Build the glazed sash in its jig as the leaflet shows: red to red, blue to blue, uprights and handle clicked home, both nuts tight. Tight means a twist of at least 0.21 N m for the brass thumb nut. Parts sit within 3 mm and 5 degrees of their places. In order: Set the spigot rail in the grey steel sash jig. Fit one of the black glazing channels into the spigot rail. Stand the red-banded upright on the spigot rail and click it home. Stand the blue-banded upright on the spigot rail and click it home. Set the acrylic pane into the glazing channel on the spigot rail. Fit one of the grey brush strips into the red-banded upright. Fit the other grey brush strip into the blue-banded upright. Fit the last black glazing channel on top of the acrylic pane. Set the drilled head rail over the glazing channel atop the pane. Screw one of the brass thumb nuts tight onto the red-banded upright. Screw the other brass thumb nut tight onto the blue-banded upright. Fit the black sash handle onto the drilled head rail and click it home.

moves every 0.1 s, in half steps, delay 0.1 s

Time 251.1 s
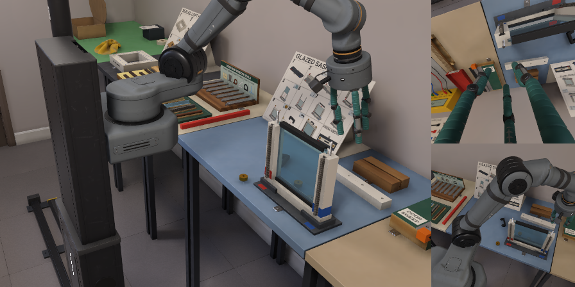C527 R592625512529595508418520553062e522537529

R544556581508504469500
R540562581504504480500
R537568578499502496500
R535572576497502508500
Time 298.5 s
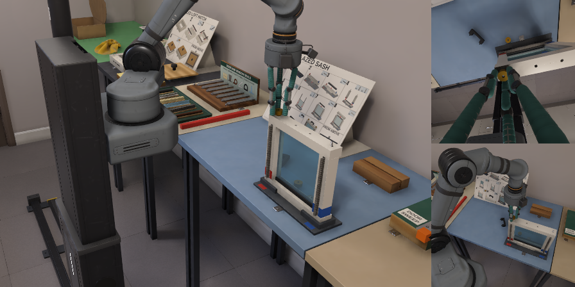C527 R549629555500600500580500440026e494534560

R498500498500602500500
R500500500500484500500
hold
hold
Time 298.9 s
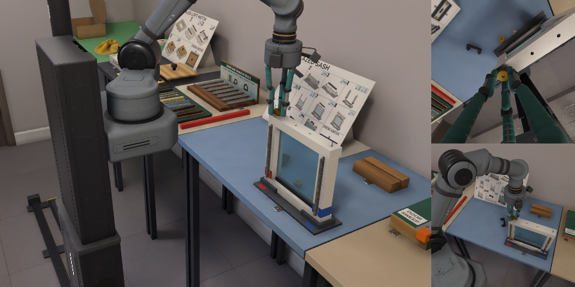C527 R549629555500600500564500424026e494535560

hold
hold
R500500500500500500514
hold
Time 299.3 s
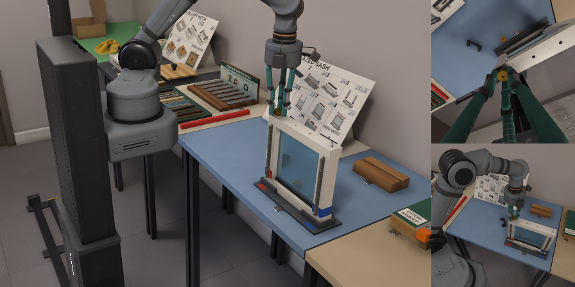C527 R549629555500600500566500425026e494535560

hold
hold
hold
hold
R502472502500496500500
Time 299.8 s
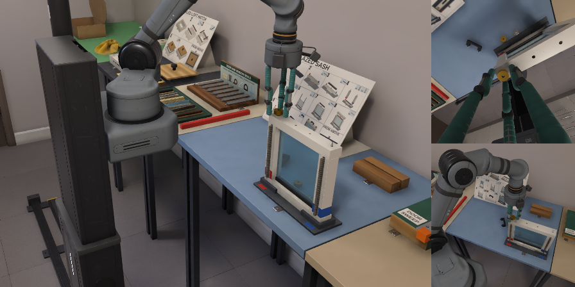C527 R549629555500600500566500425040e494535560

R508446503500490498496
R535448510500472488500
R563470522502454480500
R581508525500444476500
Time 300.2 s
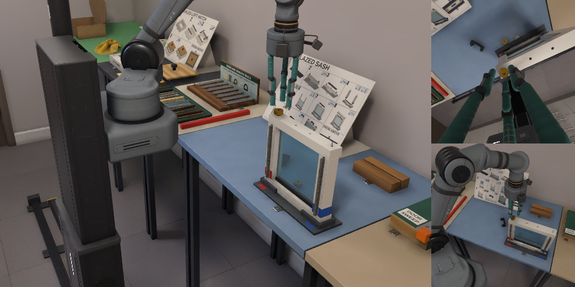C527 R552620556504600500573497432036e492532561

R584544521496440475500
R571570513493438482500
R552584505489438492500
R535596496489438506500e563560499
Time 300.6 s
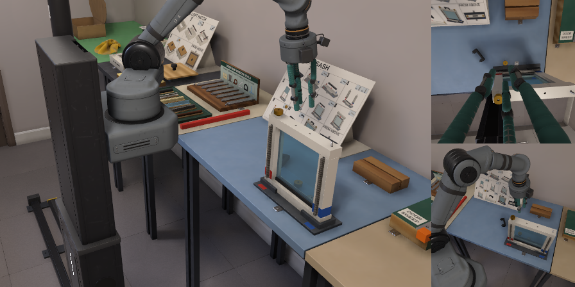C527 R569627560518598503594484470036e499537561

R520602491489440516500e576564496
R506604487490440523500e578564496
R497602483489444524500e576564498
R489598482492450521500
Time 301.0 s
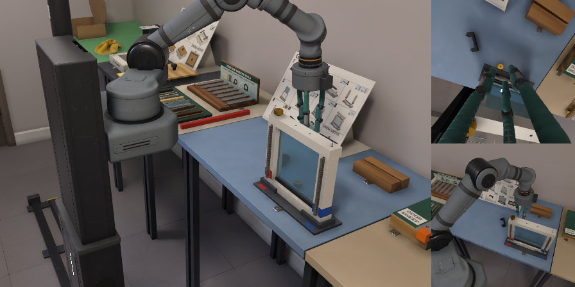C527 R574649559506600500599494516036e515550561

R487592483497456518500
R488570490498470510500
R491548494499484504500
R494524499
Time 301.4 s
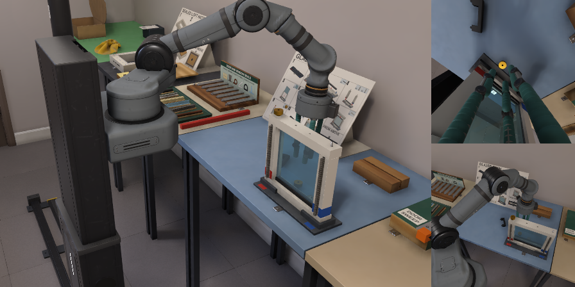C527 R571668555492600496588509546036e527562560

hold
hold
R502498500500500500500
hold
